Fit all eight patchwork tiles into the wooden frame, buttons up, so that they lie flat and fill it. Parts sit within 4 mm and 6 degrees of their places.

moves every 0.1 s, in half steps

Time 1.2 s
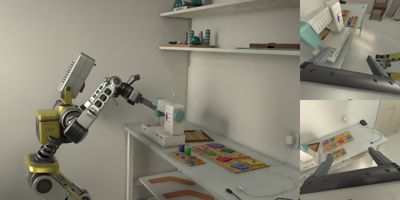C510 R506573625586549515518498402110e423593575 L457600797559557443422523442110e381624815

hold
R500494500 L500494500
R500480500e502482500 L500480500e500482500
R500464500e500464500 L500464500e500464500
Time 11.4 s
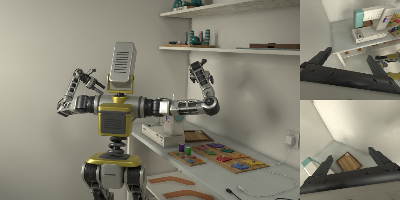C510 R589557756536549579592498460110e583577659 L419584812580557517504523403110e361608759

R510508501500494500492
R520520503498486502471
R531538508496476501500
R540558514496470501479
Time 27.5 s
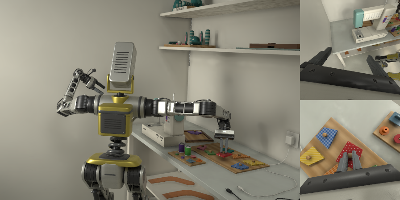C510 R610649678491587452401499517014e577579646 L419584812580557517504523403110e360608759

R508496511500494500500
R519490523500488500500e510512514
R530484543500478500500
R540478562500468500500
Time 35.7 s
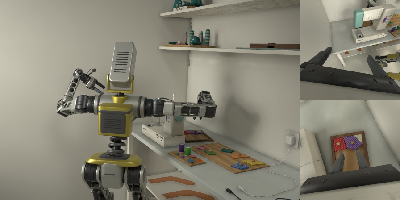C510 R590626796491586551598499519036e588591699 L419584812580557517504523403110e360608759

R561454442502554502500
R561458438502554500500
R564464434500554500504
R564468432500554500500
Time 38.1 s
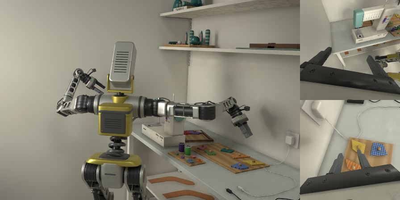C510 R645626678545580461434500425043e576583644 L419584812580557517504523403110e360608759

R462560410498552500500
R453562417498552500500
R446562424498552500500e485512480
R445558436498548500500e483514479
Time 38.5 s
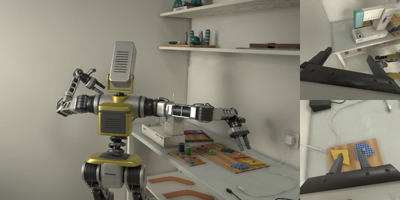C510 R634640660526579445410500457043e572584639 L419584812580557517504523403110e360608759

R447552450500540500500e484514482
R459538464498530500500
R473524480500520500500
R485512490
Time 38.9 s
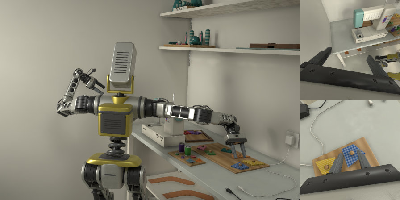C510 R626647653515579441403500475043e569586636 L419584812580557517504523403110e360608759

R496504497500502500500
hold
hold
R503508492
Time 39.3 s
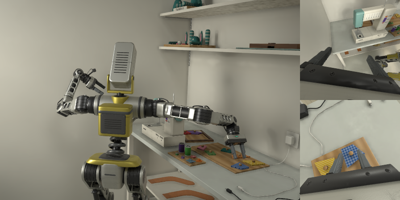C510 R626648653515579441403500476043e569586636 L419584812580557517504523403110e360608759

R504518484
R504528484
R502534488
R501526496
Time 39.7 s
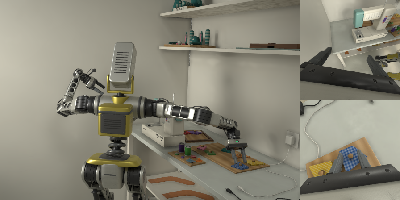C510 R627654650515579440403500476043e569587636 L419584812580557517504523403110e360608759

R500514500
R500506500
hold
hold
R500500500500500502460
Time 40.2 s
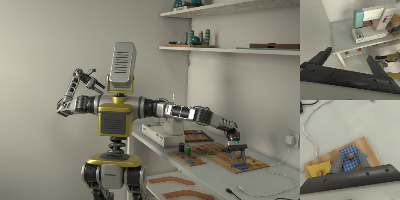C510 R627655650515579440403500476043e569587636 L419584812580557517504523403110e360608759

R500500500500500502460
R500500500500500500460
R500500500500500500485
R500498500
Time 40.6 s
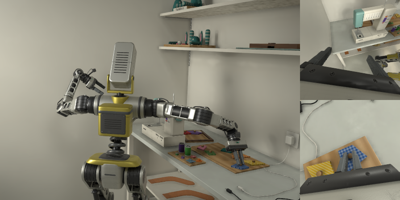C510 R627655650514579440403499476014e570587636 L419584812580557517504523403110e360608759

R500494500
R500490500
R500482500e497502495
R500474500
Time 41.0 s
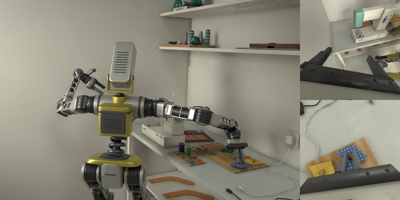C510 R627652650514579440403499476014e569587636 L419584812580557517504523403110e360608759

R500474500
R498478500
R500486500
hold
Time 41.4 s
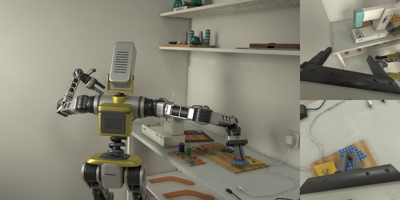C510 R627648650514579440403499476014e568586635 L419584812580557517504523403110e360608759

hold
hold
R508496511500494498500
R518490529500484498500
R525484554500472500500
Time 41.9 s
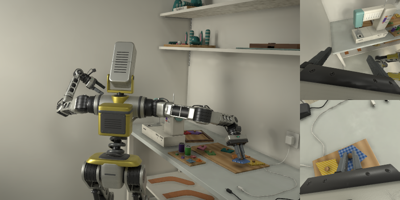C510 R629647653518579441405500470014e569585636 L419584812580557517504523403110e360608759

R528480575500462500500e521500523
R525480591500452500500e519500523
R518482600500448500500e519500523
R508484602500446500500 Le504504503
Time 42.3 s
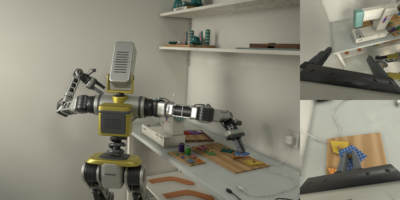C510 R634643672537579451420500440014e573585641 L419584812580557517504523403110e360608759

R502488601500444500500
R494490596500446500500
R491492594500446500500
R487494589500446498500
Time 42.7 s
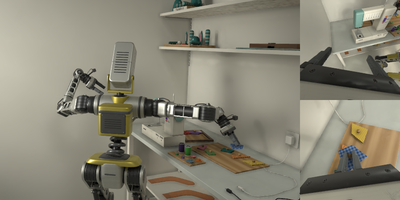C510 R633640693554579470451499413014e576584645 L419584812580557517504523403110e361608759

R484494587502446500500
R482496582502446500500
R481498578500444500500
R479498576500444500500
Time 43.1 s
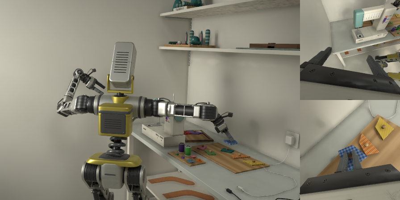C510 R630640712562579494492500400014e577583646 L419584812580557517504523403110e361608759

R475500573500446500500e502504502
R474500571500446500500e502506502
R474500569502446500500e502506502
R473500565502446500500
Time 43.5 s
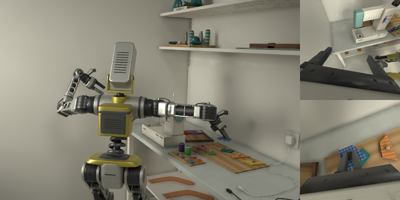C510 R624639728558579520533500405014e578584647 L419584812580557517504523403110e361608759

R471502563500446500500
R471504559500446500500
R472502557500446500500
R470502554500444500500
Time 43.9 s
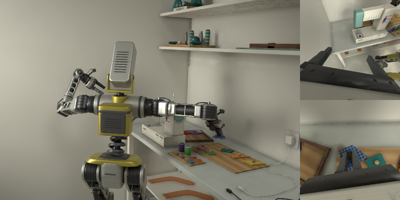C510 R618640741546579542568500427014e579583649 L419584812580557517504523403110e361608759

R468504552500444500500
R469504550500446500500e510506518
R467504548500446500500
R467504544500444500500
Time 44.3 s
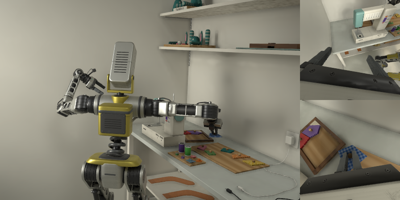C510 R611641753524579557592500461014e581584652 L419584812580557517504523403110e361608759

R468504540500444500500
R466506540500446500500
R464508537500446500500
R463506535500444500500
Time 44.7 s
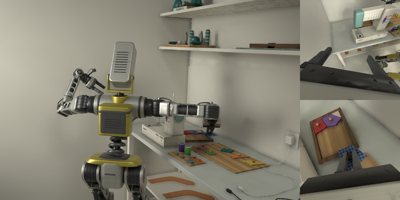C510 R603642761499579562600500501014e584585659 L419584812580557517504523403110e361608759

R463506533500444500500
R465506531500444500500
R464508527500444500500
R464508523502446500500
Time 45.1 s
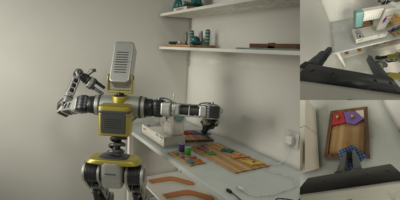C510 R595644768473579556591501542014e587587670 L419584812580557517504523403110e361608759

R465510521500446500500
R465510519500444500500
R465510517500444500500
R464508515500446498500
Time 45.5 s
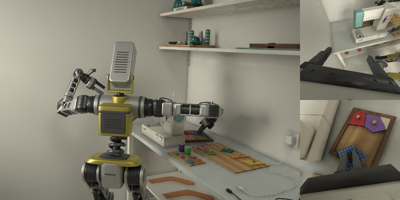C510 R588646772453578540565501576014e589589684 L419584812580557517504523403110e361608759

R464510513500446498500
R466510509500446500500
R467512507500446500500e492502568
R469510506500450500500e490498559
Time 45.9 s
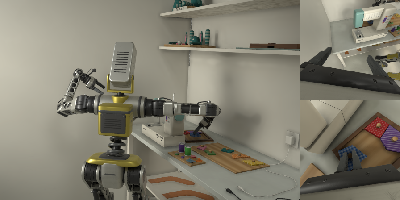C510 R580648775441579518529500596014e588590698 L419584812580557517504523403110e361608759

R475508503500458500500
R484506500500470500500
R488504500500480500500
R494502499500488500500
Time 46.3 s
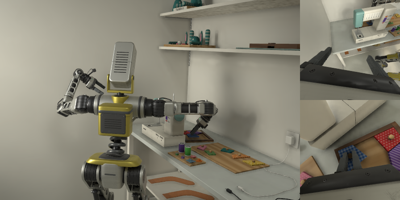C510 R575649775438578503505500600014e587591707 L419584812580557517504523403110e361608759

hold
R500500500
hold
hold
R500506500500502498500
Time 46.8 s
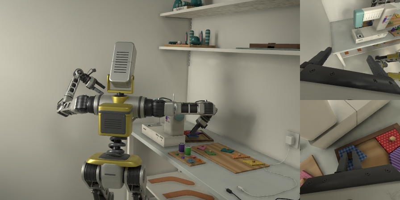C510 R575650775438579502503500600014e586591708 L419584812580557517504523403110e361608759

R500512500
R500514500
R500514502
R500514500
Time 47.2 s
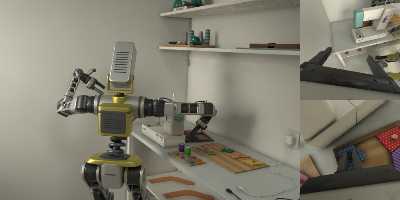C510 R575653775439579502503500600014e586592708 L419584812580557517504523403110e361608759

R500512500
R500508498
R498506498
R498506498
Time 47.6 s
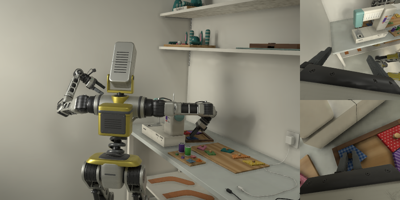C510 R575654775439579502503500600014e586592708 L419584812580557517504523403110e361608759

R500506498
R500506500
R500504500
hold
hold
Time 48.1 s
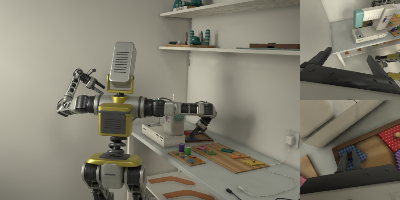C510 R575655775439579502503500600014e586593708 L419584812580557517504523403110e361608759

R500502500500500500516
hold
hold
hold
R500498500
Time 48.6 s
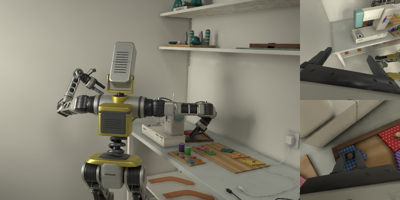C510 R575656775439579502503500600030e586593708 L419584812580557517504523403110e361608759

R500494500
R502484500
R504476501
R506476499500506500500
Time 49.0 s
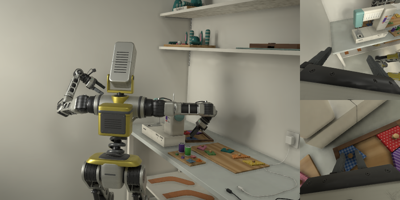C510 R575652775439579502503500600030e586592707 L419584812580557517504523403110e361608759

R508484497500518500500
R511488493500530498500
R514488490498542498500
R516486486498550498503
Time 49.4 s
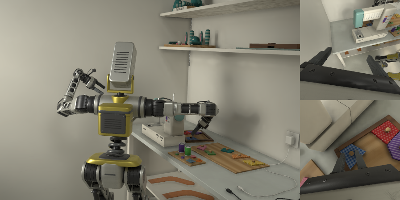C510 R578649773442580515525500597030e589590698 L419584812580557517504523403110e361608759

R519486482500552498500
R519488480500552498500
R519490480498554500500
R519490479498554500503
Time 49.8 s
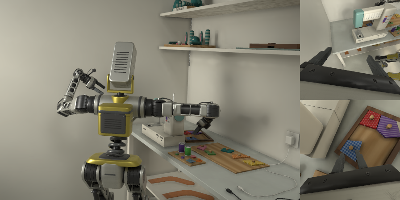C510 R582647769453581536561500579033e589589681 L419584812580557517504523403110e361608759

R520490477498554498500
R520492475498554498500
R520494475498552500500e486498439
R520494473498552500503e486498443
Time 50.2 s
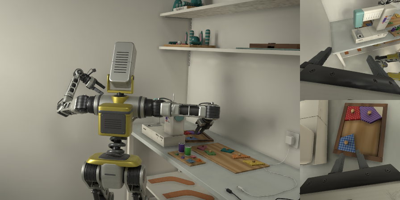C510 R586645764472582551588500548036e587587666 L419584812580557517504523403110e361608759

R520492473498554500500e483496447
R518494470498554500500e482492453
R519496468498554502500
R519496466498554502503
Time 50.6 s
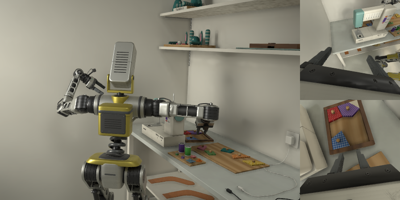C510 R591643757495582556600500509039e583586656 L419584812580557517504523403110e361608759

R519496464496554501500
R519496464498554502500
R519498464498554500500e487498476
R518498462498554500500
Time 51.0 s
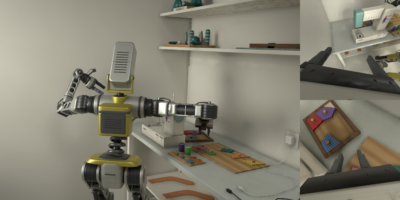C510 R595643749517583552595500469042e579584650 L419584812580557517504523403110e361608759

R518498460498554502500
R516498458498554502500
R516498456498554502500
R514500456497554504500
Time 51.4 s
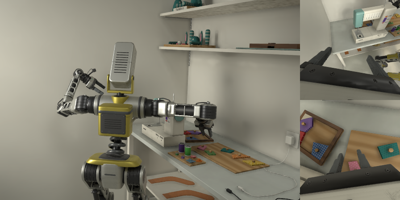C510 R598642740536584540575500434042e577583647 L419584812580557517504523403110e361608759

R512502455497554504500e500506500
R511502453498554502500e500508498
R509502451500554502500
R507504449500554502500
